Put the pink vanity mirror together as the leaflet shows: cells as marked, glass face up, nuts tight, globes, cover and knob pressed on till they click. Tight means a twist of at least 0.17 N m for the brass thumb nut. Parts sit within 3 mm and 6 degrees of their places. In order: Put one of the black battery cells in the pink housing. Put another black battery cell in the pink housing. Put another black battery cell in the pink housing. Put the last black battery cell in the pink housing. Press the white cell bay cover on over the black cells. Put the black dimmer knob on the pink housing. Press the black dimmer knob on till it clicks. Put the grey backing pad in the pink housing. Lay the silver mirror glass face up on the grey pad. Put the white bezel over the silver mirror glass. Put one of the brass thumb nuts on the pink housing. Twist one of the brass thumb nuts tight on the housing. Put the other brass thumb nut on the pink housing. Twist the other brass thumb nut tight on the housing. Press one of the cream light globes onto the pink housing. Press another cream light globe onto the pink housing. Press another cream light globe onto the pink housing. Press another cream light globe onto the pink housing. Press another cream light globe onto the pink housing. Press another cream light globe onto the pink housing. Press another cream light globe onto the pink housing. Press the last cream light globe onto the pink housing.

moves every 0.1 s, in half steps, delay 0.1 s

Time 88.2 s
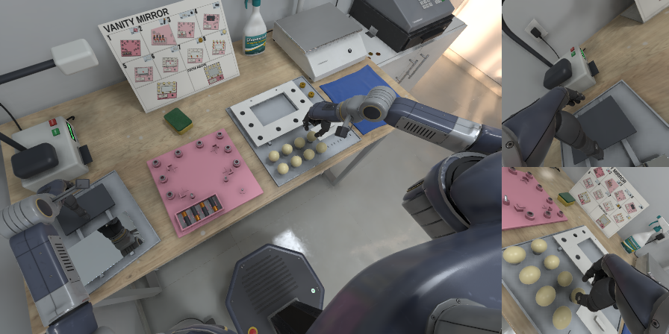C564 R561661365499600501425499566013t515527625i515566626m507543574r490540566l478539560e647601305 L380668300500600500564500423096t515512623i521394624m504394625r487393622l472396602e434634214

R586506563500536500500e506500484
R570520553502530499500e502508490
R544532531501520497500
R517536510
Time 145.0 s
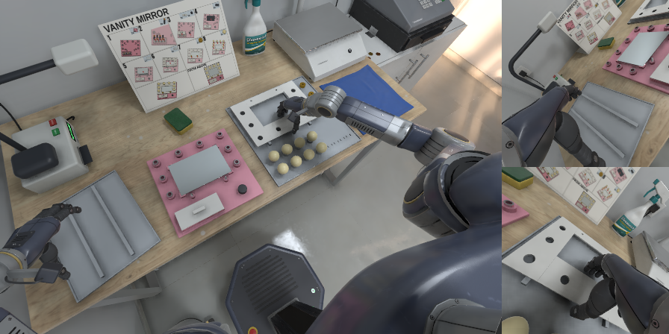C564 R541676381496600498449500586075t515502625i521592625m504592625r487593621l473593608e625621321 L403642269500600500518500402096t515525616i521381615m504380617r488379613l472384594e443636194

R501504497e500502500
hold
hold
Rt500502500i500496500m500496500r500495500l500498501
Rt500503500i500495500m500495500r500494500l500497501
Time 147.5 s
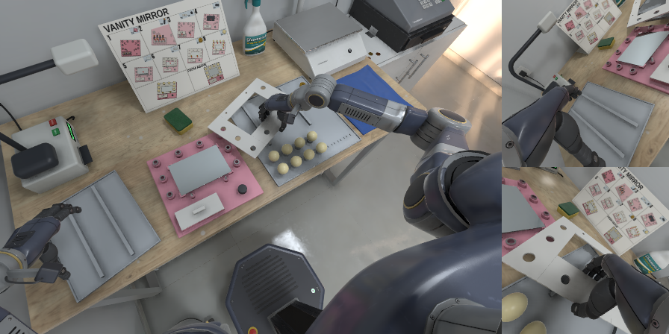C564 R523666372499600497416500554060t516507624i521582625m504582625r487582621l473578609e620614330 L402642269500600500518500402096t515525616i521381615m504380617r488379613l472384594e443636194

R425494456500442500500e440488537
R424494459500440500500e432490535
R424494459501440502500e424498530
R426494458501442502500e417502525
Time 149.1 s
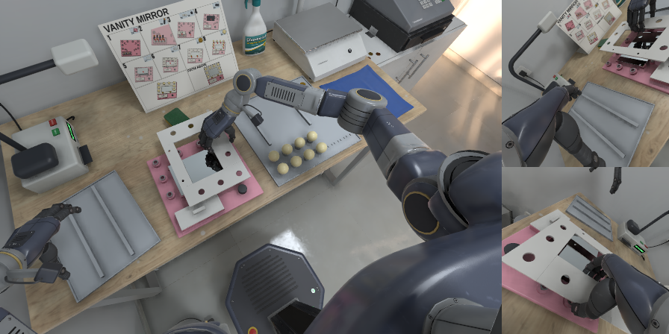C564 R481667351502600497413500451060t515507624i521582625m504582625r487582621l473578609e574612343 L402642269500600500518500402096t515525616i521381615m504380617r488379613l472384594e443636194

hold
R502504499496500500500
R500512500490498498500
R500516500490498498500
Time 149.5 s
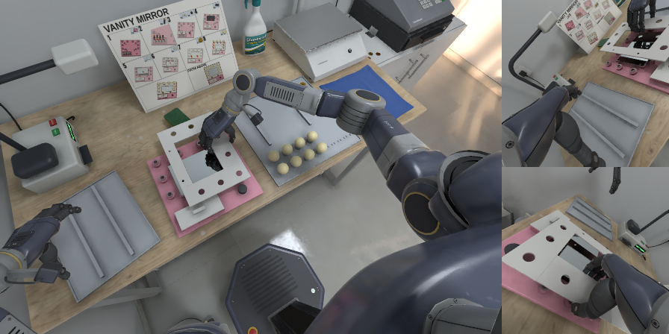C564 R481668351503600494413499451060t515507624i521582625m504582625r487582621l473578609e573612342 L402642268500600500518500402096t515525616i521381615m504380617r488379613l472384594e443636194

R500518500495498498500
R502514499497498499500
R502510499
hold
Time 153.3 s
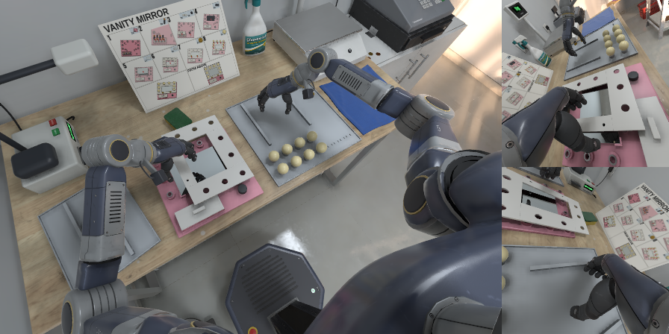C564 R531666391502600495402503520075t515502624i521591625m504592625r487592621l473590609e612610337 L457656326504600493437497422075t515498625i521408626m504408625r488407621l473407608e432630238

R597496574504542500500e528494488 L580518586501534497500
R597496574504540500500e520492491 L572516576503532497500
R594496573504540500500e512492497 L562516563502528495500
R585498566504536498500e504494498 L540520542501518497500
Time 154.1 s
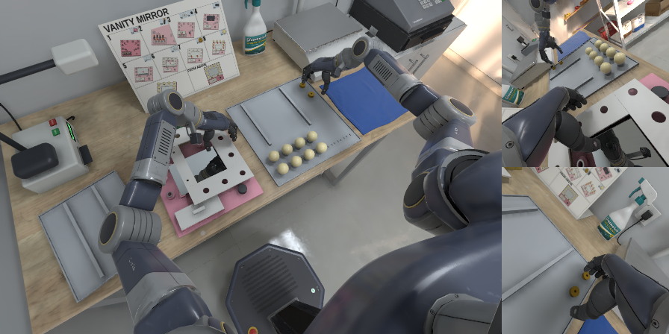C564 R569667421500600499427500569075t515502624i521591625m504592625r487592621l473590609e619608333 L482664351505599491413500450075t515498625i521408626m504408625r488407621l473407608e445621269

R501504497
hold
hold
hold
hold
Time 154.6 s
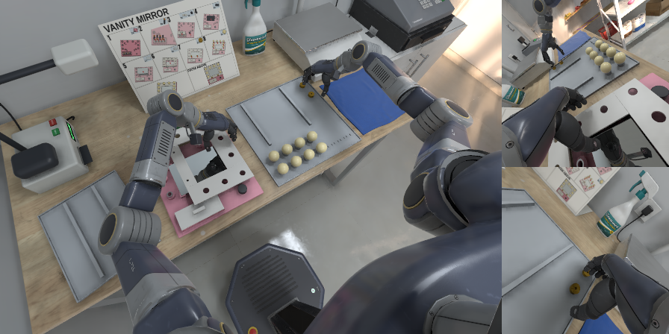C564 R569670421500600500428500570075t515502624i521591625m504592625r487592621l473590609e619610333 L481664351505600492413500450075t515498625i521408626m504408625r488407621l473407608e445621269

R497496497
R494496496 L498498494
R496496495
R498496494
hold
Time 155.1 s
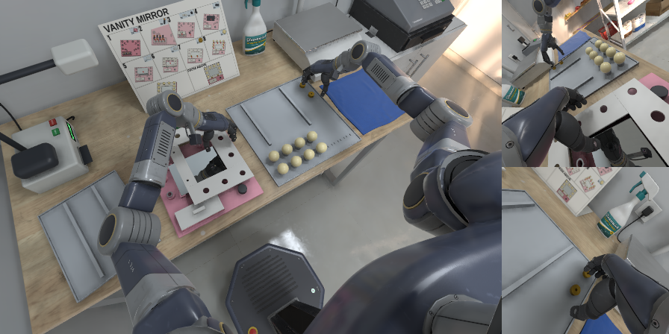C564 R569669421500600500428500569075t515502624i521591625m504592625r487592621l473590609e618610333 L481664351505600492413500450075t515498625i521408626m504408625r488407621l473407608e445621269

hold
L506492504502500499500
L513488510
L511496506503500501500
L507508501
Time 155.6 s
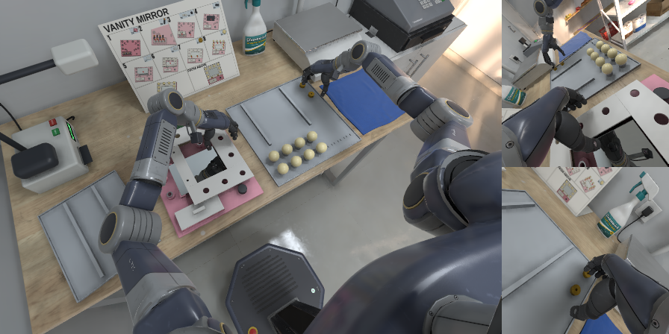C564 R569669421500600500428500569075t515502624i521591625m504592625r487592621l473590609e619610333 L483663352505600492413501450075t515498625i521408626m504408625r488407621l473407608e445620270

hold
L500502496
L498500496
hold
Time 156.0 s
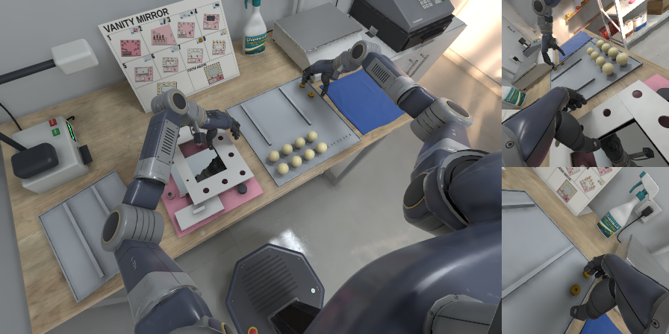C564 R569669421500600500428500569075t515502624i521591625m504592625r487592621l473590609e619610333 L484664353505600493413501450075t515498625i521408626m504408625r488407621l473407608e446621270

L499500498
L501510497500498500500
L501522497
L499530498
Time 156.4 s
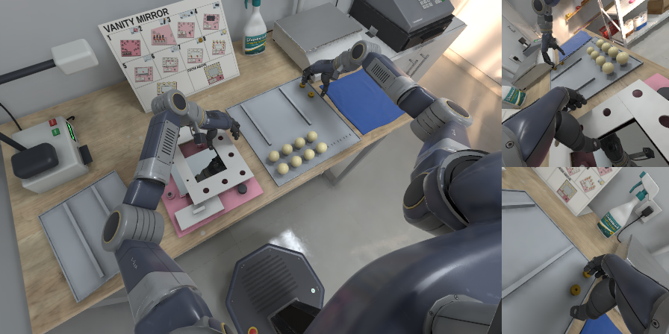C564 R569669421500600500428500569075t515502624i521591625m504592625r487592621l473590609e619610333 L484666353505600493414501450075t515498625i521408626m504408625r488407621l473407608e446621270

L499532498
L501524497
L501516497
hold
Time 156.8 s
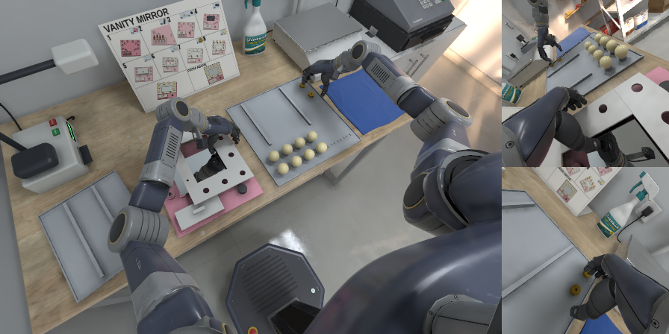C564 R569669421500600500428500569075t515502624i521591625m504592625r487592621l473590609e619610333 L484672353505600493414500449075t515498625i521408626m504408625r488407621l473407608e448624270

hold
L498498496
hold
Lt500497500i500503500m500504500r500505500l500504501
Lt500496500i500504500m500505500
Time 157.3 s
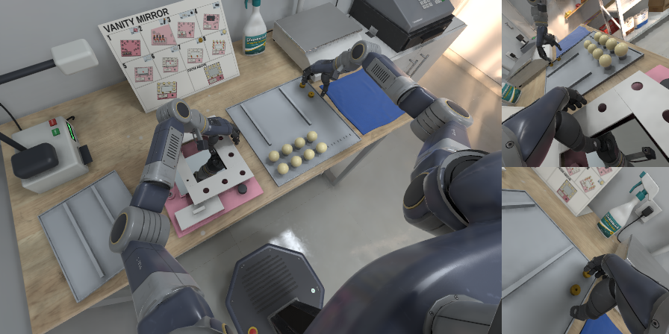C564 R569669421500600500428500569075t515502624i521591625m504592625r487592621l473590609e619610333 L484673353505600493414500449075t515498625i521408626m504408625r488407621l473407608e448624270

Li500504500m500505500r500505500l500506501
Lt500496500i500504500m500505500r500505500l499502500
Lt500496500i500504500m500505500r499505500l499499499
Li500504500m499500500r499505500l499497498
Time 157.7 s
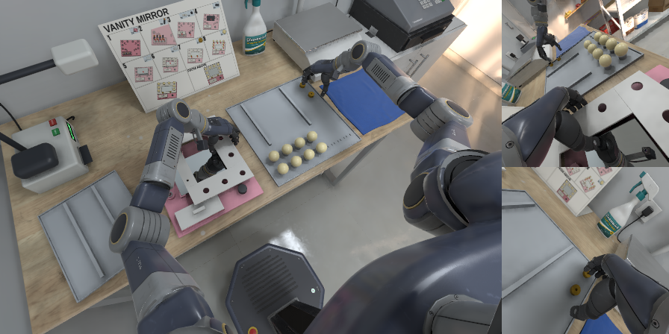C564 R569669421500600500428500569075t515502624i521591625m504592625r487592621l473590609e619610333 L484673353505600493414500449066t515494625i521413626m504414625r488413621l474417611e448624270

Lt500501500i500504500m500499500r500501500
Lt500499500i500499500m500501500l499499498
Lt500491500i500502500m500503500r500501500l499501498
Lt501484499i500506499m500505499r500502500
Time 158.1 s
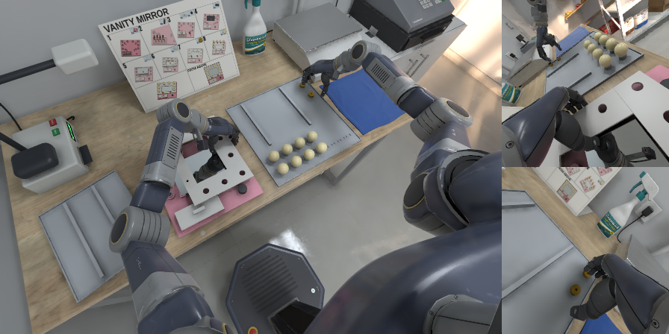C564 R569669421500600500428500569075t515502624i521591625m504592625r487592621l473590609e619610333 L484673353505600493414500449064t515494625i521416626m504415625r488416621l473417611e448624270

Lt501480498i500510499m500506499
Lt501482498r500503500
L498496496t501481498i500511499m500508499l500501500
L497484497498494501500
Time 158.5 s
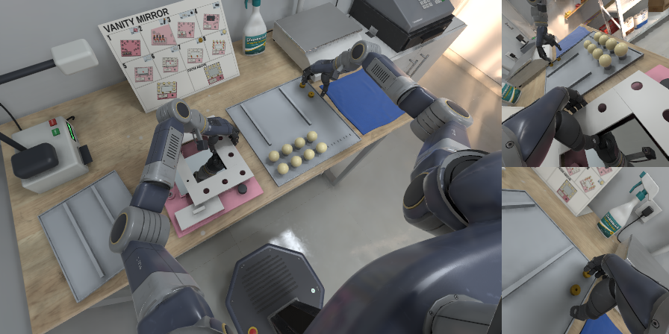C564 R569669421500600500428500569075t515502624i521591625m504592625r487592621l473590609e619610333 L484673353505600493414500450060t515491624i521416625m504416625r487416621l472419609e448624270

L492472497499486503500
L481470495501472502500m501507499r500503500l500501500e475498478
L467472494502454504500e469504463
L458478494502442504500e473512457
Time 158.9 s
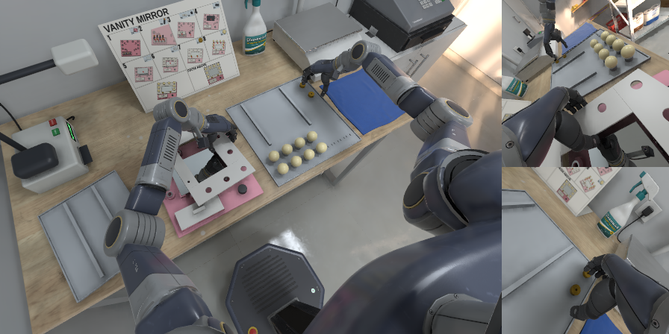C564 R569669421500600500428500569075t515502624i521591625m504592625r487592621l473590609e619610333 L481669353505600493420500440060t516491624i521417625m504416625r487416621l472420609e445624267

L457484492502438504500e478514457
L456486493502438504500
L456486495501436502500
L457486496501436502500t499480498i500510500
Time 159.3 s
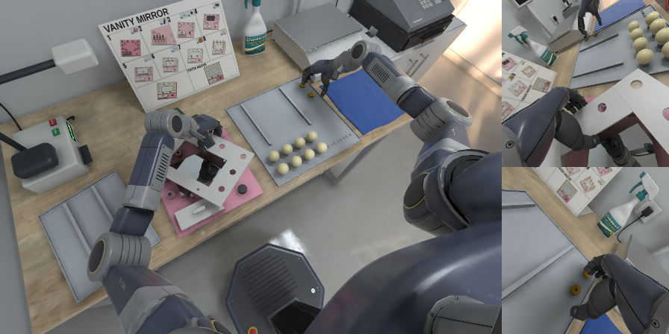C564 R569669421500600500428500569075t515502624i521591625m504592625r487592621l473590609e619610333 L472665352504600497455499411060t516491625i521417625m504416625r487416622l472420609e439627257

L458488494499436503500
L456488493501436502500
L458488494500436500500e501504497
L460492493500440500500e504502505
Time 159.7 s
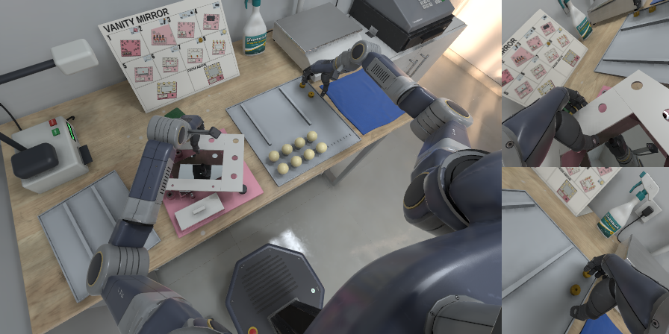C564 R569669421500600500428500569075t515502624i521591625m504592625r487592621l473590609e619610333 L462663352504600500503500400060t516491625i521416625m504416625r487416622l472420609e439630252

L464498496500446500500e508504508
L470514495500456500500e511506506
L479526496500468500500e512508503
L488528497500482500500
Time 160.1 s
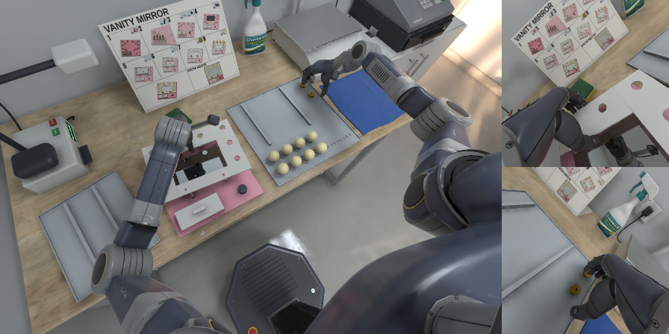C564 R569669421500600500428500569075t515502624i521591625m504592625r487592621l473590609e619610333 L454663351504600502543500410060t515491625i521416625m504416625r487416622l472420609e441631253

L497524497
L498514496
hold
hold
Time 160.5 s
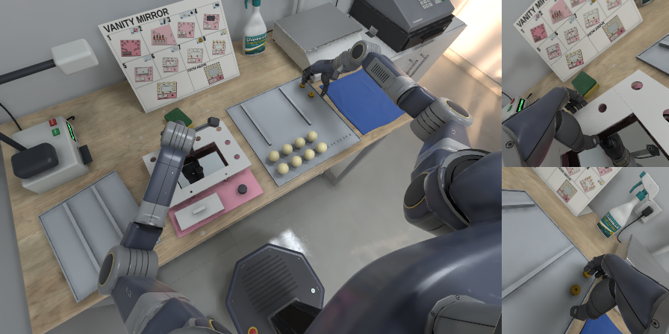C564 R569669421500600500428500569075t515502624i521591625m504592625r487592621l473590609e618609333 L453669351504600503550500414060t516491625i521416625m504416625r487416622l472420609e442633252

hold
L501502497504502505500
L503506497508504509500
L503512497507502506500
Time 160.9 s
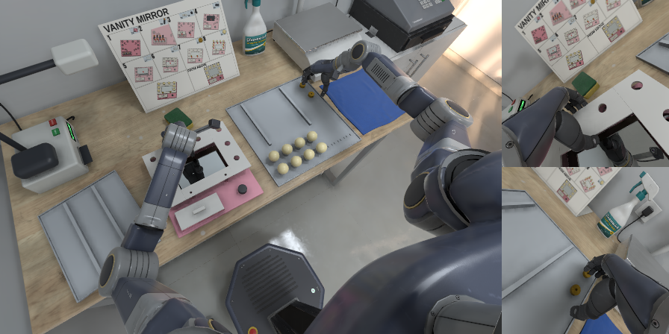C564 R569669421500600500428500569075t515502624i521591625m504592625r487592621l473590609e618609333 L453669352501600505549504413060t516491625i521416625m504416625r487416622l472420609e443634251

L501516497
L499512498
L499508498
L498504496
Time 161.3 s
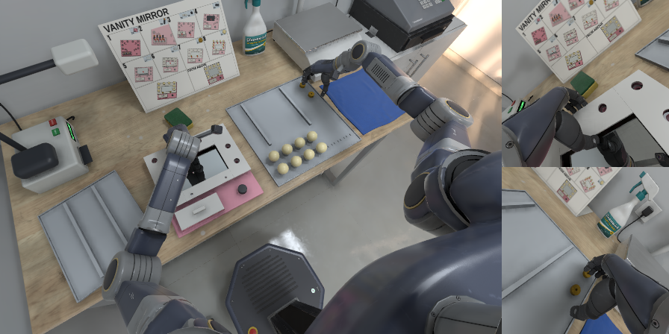C564 R569669421500600500428500569075t515502624i521591625m504592625r487592621l473590609e618609333 L453672352500600507549506413060t515491625i521416625m504416625r487416622l472420609e444636249

L500502496
hold
hold
L499500498t499490500i500505500m500503500r500502500
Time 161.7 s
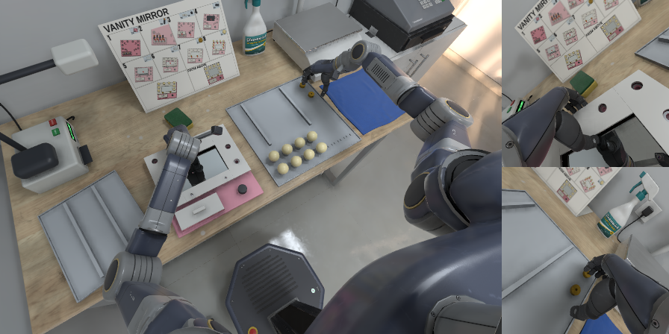C564 R569669421500600500428500569075t515502624i521591625m504592625r487592621l473590609e618609333 L453673352500600507549506413060t515491625i521416625m504416625r487416622l472420609e444637249

Lt500499500i500501500m500501500r500501500
Lt500501500i500498500m500498500r500498500l500498500
Lt500502500i500497500m500497500r500497500l500497500
Lt500503500i500496500m500496500r500496500l500495500
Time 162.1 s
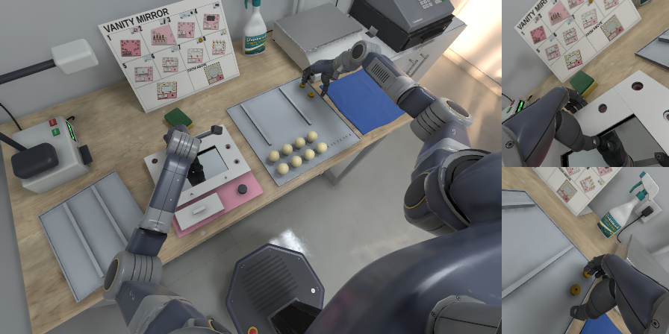C564 R569669421500600500428500569075t515502624i521591625m504592625r487592621l473590609e618609333 L453673352500600507549506413063t515493625i521415626m504415625r487415622l472419609e444636249

Lt500506500i500495500m500495500r500494500l500491500
Lr500495500l501492499
Lt500504500i500497500m500497500
Ll500497499
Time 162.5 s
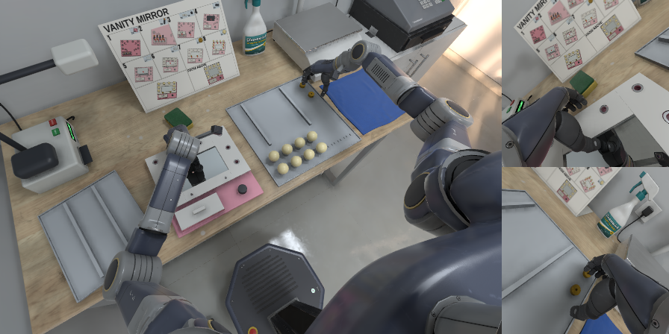C564 R569669421500600500428500569075t515502624i521591625m504592625r487592621l473590609e618609333 L453673352500600507549506413074t515498625i521410626m504410625r487409622l473410609e444636249

hold
Lt499501499
L500498496503500501500t499500499
hold
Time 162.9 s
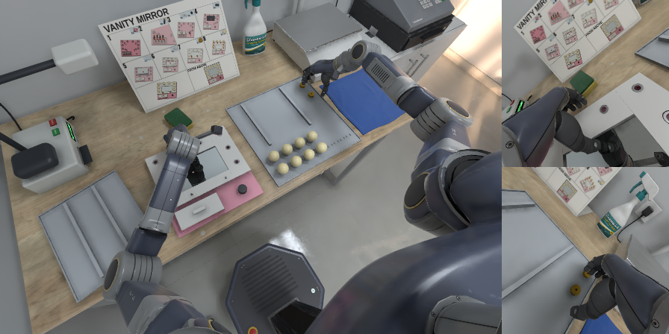C564 R569669421500600500428500569075t515502624i521591625m504592625r487592621l473590609e618609333 L453673352500600507549506413076t515500624i521409626m504409625r487408622l472406608e444636249

Lt500499500
Ri500501500m500499500 Lt500499501
Rt500497500i499505500m500487497r500493500l499502499 L499500498t500499501
Rt500492500i497509500m501465482r501468490l501484502
Rt500488499i495511499m502459463r502451467l505457490 Lt500499500
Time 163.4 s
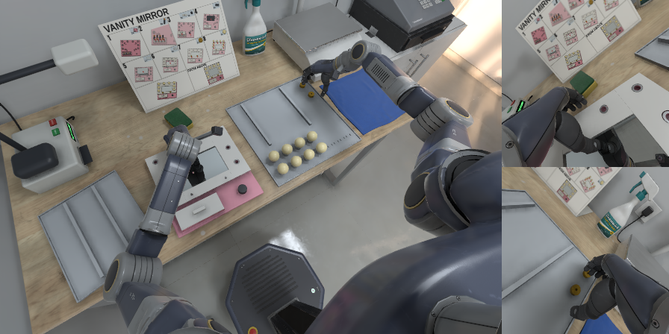C564 R569669421500600500428500569074t515501624i521593625m504588625r487590622l473590609e618609333 L453673352499600508549507413075t515499624i521409626m504409625r487408622l472406608e444637249

Rt500490498i495508498m502470455r502461451l506452463 Lt501498500
Rt500494499i497504499r502483461l503472451
Rr501497482l500496465 L499500498500500500500
Rl499504487
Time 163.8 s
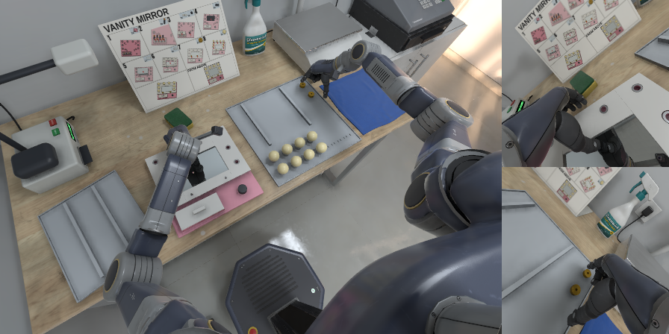C564 R569669421500600500428500569071t515489623i515604624m506544578r490540574l479536575e618609333 L453673352499600507549507413075t515498624i521409626m504409625r487408622l472406608e444637249

Rr500500498l500501496
Rt500510502i500490502r500501496l500500498 L498494494
Rt500517502i500483502 L491476484500502500500
Rt500515501i500485501 L482460468500504500500
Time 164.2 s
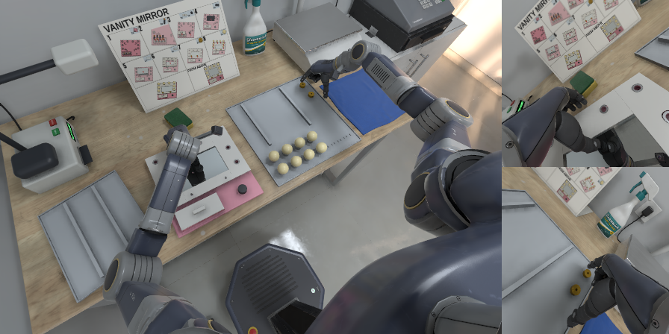C564 R569669421500600500428500569068t515490623i515602625m506544575r490540568l478539561e618609333 L453673351499600507549506413074t515497625i521409626m504409625r487408622l472406608e444637249

Rt500510500i500489500 L462456436500506500500t500501500e474500448
Rt500510500i500490500 L446460408498510501500e473506420
Rt500512500i500489500 L438466396498512501500e480508408
Rt500511500i500489500 L437468394496512500500
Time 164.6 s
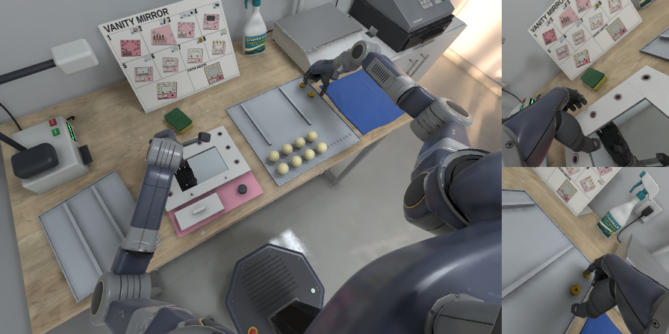C564 R569669421500600500428500569041t515508625i515584626m506544575r490540566l478539560e619610333 L445664339499600507544506411074t515498625i521409626m504409625r487408622l472406608e439637238

Rt500509500i500495500 L439468393496512500500
Rt500503500i500497500 L440466395496514500500
Rt500503499i500492499m500500499l501500499 L437468394496514500500e499490416
Rt500503500i500496500m500500499 L437468394497512499500e500486419
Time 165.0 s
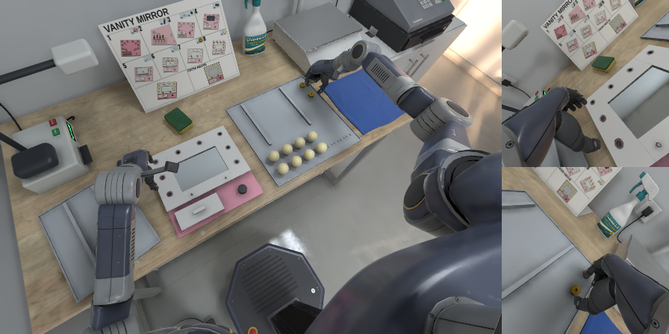C564 R569669421500600500428500569025t515519625i515575626m506543575r490540566l478539560e618610333 L431657316499600505536505407074t515498625i521409626m504409625r487408622l472406608e439639217

Rt500506499i500494499 L437468394497512499500e504484427
Rt501513498i501489498m500500497r500500497l500500498 L437466394496512500500e504482433
Rt500501500i500501500m500500501r500500501l500500501 L437466394496512500500e505478439
Rt500496501r500500501l500500501 L439468398497512499500e505476446
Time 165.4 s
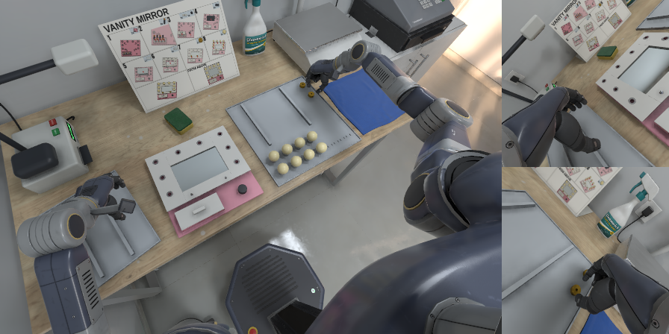C564 R568669421500600500428500569013t515526624i516566625m506543573r490540565l479539559e618610333 L417650293500600503527503404074t515498625i521409626m504409625r487408622l472406608e440636200

L446472408497510499500e503476455
L454476422497508499500
L467482442497506499500
L479488461498504501500
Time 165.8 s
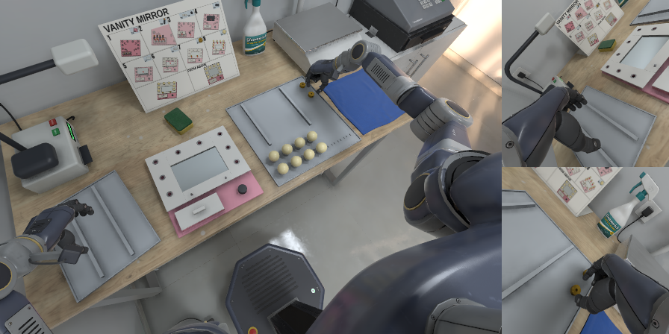C564 R568669421500600500428500569019t515523625i515570625m506543574r490540566l479539560e618610333 L405644273500600501519501402074t515498625i521409626m504409625r487408622l472406608e441632189

L490494481
hold
L501498497
hold
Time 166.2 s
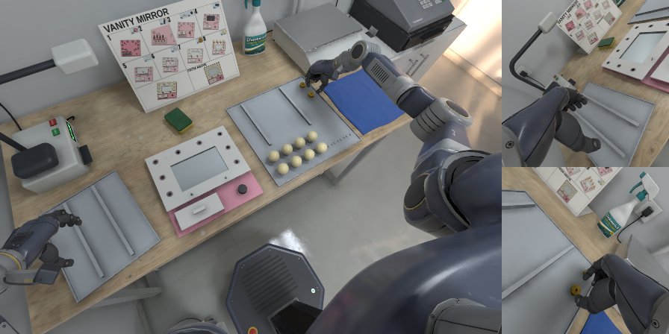C564 R568669421500600500428500569019t515523625i515570625m506543574r490540566l479539560e618610333 L402642268500600501517501402074t515498625i521409626m504409625r487408622l472406608e441630187

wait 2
R502498499 L502500499
R504500498
hold
L502500499
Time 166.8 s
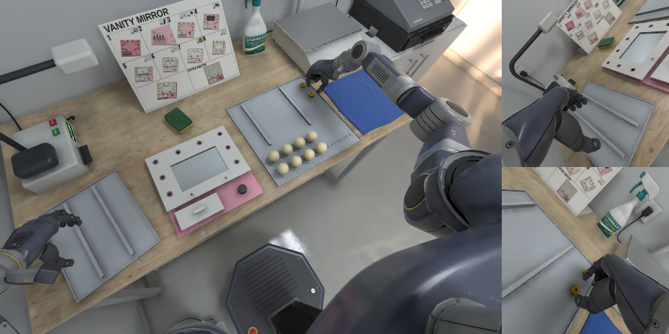C564 R569669421500600500428500569019t515523625i515570625m506543574r490540566l479539560e618610333 L402642268500600500518500402074t515498625i521409626m504409625r487408622l472406608e441630187

hold
hold
R500510500
R501530502503500501500
R503538501
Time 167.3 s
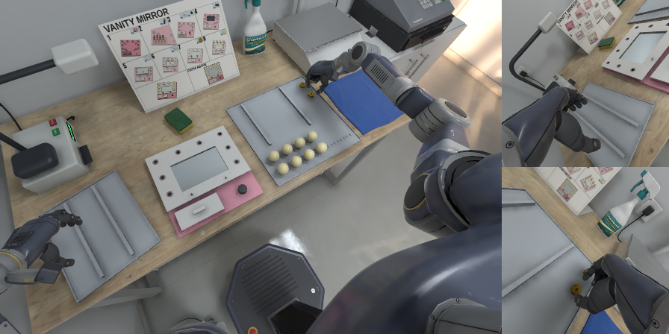C564 R569671421500600500428500569019t515523625i515570625m506543574r490540566l479539560e618610333 L402642268500600501518501402074t515498625i521409626m504409625r487408622l472406608e441630187

R502532499
R501518497
R501506497
hold
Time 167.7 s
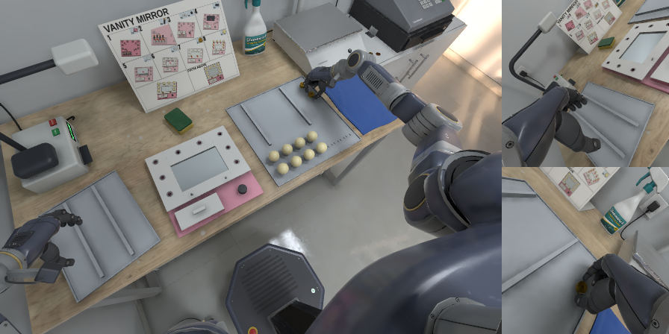C564 R569677421500600501428499569019t515523625i515570625m506543574r490540566l479539560e616614333 L402642269500600500518500402074t515498625i521409626m504409625r487408622l472406608e441630187

hold
Rt500503500
Rt500507500i500495500
hold
Rt500506500i500495500
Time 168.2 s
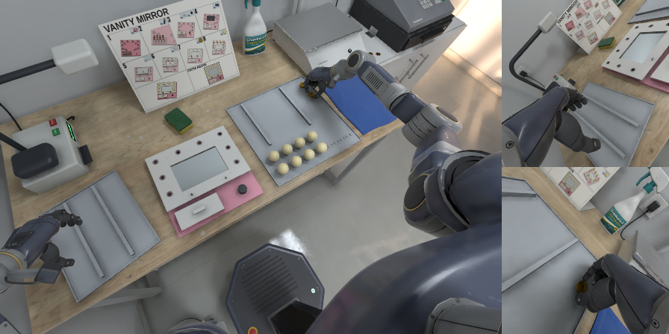C564 R569678421500600501428499569013t515527625i515568625m506543574r490540566l479539560e616614333 L402642268500600500518500402074t515498625i521409626m504409625r487408622l472406608e441630187

Rt500505500i500495500
Rt500500499i500497500
Rt500504499i500496499m500500499l500500499
Rt501509497i501492497m500500497r500500497l500500498
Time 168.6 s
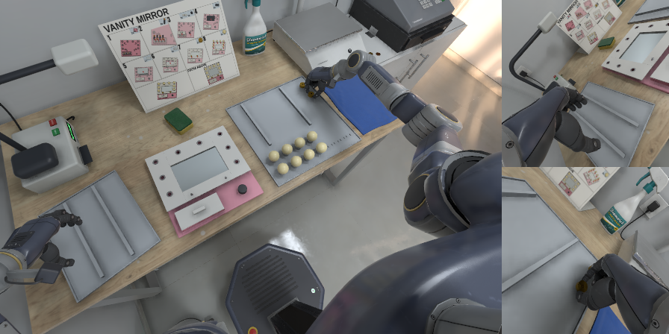C564 R569677421500600501428499569010t515529625i515565626m506543574r490540566l479539560e616614333 L402642268500600500518500402074t515498625i521409626m504409625r487408622l472406608e441630187

Rt501513496i502489496l501500497
Rm500500497r500500497
Rm500500497r500500497l501501497
R498484496t500511497m500500497r500500497
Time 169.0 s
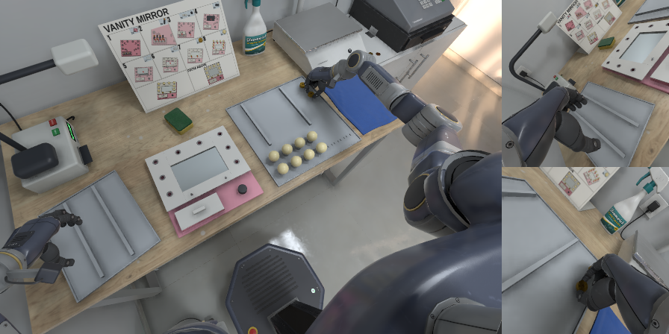C564 R569678421500600501428499569008t516531624i516564625m506543571r490540563l479539557e616614333 L402642268500600500518500402074t515498625i521409626m504409625r487408622l472406608e441630187

R498462496i501489497m500500497r500500497l500500498
R482450477500492500500m500500497r500500497l500500498e520476500
R454452448499482498500e525480493
R434468426499474498500t501511497m500500497r500501498l500501498e519494490
